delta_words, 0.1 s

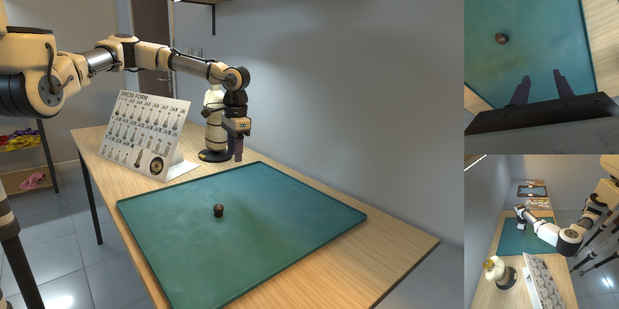R 13 304 754, 0 100 0, -37 0 93, 47. Base. Camera 447, 1 37 93, 100 -2 0

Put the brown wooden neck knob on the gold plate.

R left 12 down 34 near 44 ccw 15
